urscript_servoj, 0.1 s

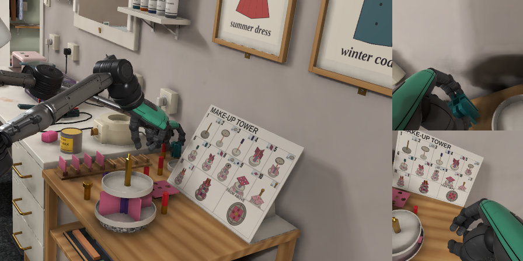R joints 144 78 -110 118 -87 68 -133, 507 -252 1029, -2 25 -97, 100 0 -2, 13, tips 15 33 124, 24 61 125, 6 61 125, -10 40 66, -22 39 59. L joints 94 26 -104 43 34 -39 88, 819 306 792, 38 9 -92, -81 -44 -38, 35, tips 16 -20 124, 24 -71 125, 6 -70 125, -10 -41 59, -21 -40 54. Torso joints 168. Base. Camera 171 -1254 1432, 40 86 -32, 92 -38 11
servoj([2.5107, 1.3607, -1.9140, 2.0611, -1.5259, 1.1916, -2.3236]) # right
rq_move(220) # right
set_thumb([0.015, 0.033, 0.124]) # right
set_index([0.024, 0.061, 0.125]) # right
set_middle([0.006, 0.061, 0.125]) # right
set_ring([-0.010, 0.040, 0.066]) # right
set_little([-0.022, 0.039, 0.059]) # right
servoj([1.6404, 0.4452, -1.8136, 0.7531, 0.5853, -0.6785, 1.5276]) # left
rq_move(162) # left
set_thumb([0.016, -0.020, 0.124]) # left
set_index([0.024, -0.071, 0.125]) # left
set_middle([0.006, -0.070, 0.125]) # left
set_ring([-0.010, -0.041, 0.059]) # left
set_little([-0.021, -0.040, 0.054]) # left
set_torso([0.168])
set_base([0.000, 0.000, 0.0000])

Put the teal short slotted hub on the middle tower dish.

servoj([2.4584, 1.3763, -1.9097, 1.9111, -1.4203, 1.1313, -2.5741]) # right
rq_move(219) # right
set_thumb([0.015, 0.033, 0.125]) # right
set_middle([0.007, 0.061, 0.125]) # right
set_little([-0.022, 0.039, 0.060]) # right
servoj([1.7002, 0.5002, -1.8309, 0.9234, 0.5800, -0.7690, 1.5578]) # left
rq_move(202) # left
set_thumb([0.017, -0.040, 0.120]) # left
set_index([0.023, -0.062, 0.123]) # left
set_middle([0.006, -0.060, 0.122]) # left
set_ring([-0.010, -0.041, 0.057]) # left
set_little([-0.021, -0.040, 0.052]) # left
set_torso([0.170])
set_base([0.000, 0.000, 0.0003])
